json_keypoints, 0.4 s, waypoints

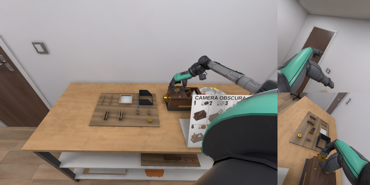R 449 -534 189, 0 0 -100, 72 70 0, 18, tips 15 30 124, 24 62 125, 6 63 125, -10 42 56, -22 41 51. L 381 459 682, 69 -71 -15, -69 -58 -44, 96, tips 15 12 123, 21 -106 124, 4 -106 125, -13 -107 122, -28 -104 102. Base. Head -30 41. Camera 76 -42 667, 65 -37 -66, -50 -87 0
{"right": {"points": [448.6, -534.6, 308.8, 434.9, -547.3, 188.7, 462.1, -520.9, 188.8], "thumb": [15.1, 29.9, 123.9], "index": [23.5, 62.1, 125.0], "middle": [5.5, 63.4, 125.1], "ring": [-10.4, 42.0, 56.0], "little": [-21.9, 41.4, 50.8]}, "left": {"points": [297.8, 544.3, 699.5, 340.6, 425.6, 656.4, 420.6, 492.8, 706.9], "thumb": [15.0, 12.0, 123.1], "index": [21.1, -105.6, 124.2], "middle": [4.0, -106.2, 125.3], "ring": [-12.6, -106.9, 121.5], "little": [-28.1, -104.4, 102.2]}, "base": [0.0, 0.0, 0.000], "head": [-0.520, 0.717]}

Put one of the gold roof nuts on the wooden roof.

{"right": {"points": [435.7, -559.1, 293.2, 427.0, -568.0, 173.3, 441.8, -550.5, 173.1], "thumb": [15.3, 38.9, 122.0], "index": [22.7, 57.3, 123.5], "middle": [6.4, 58.8, 123.4], "ring": [-10.6, 42.0, 56.0], "little": [-21.3, 41.0, 50.9]}, "left": {"points": [298.0, 544.3, 699.4, 340.8, 425.6, 656.3, 420.8, 492.9, 706.8]}, "head": [-0.517, 0.715]}
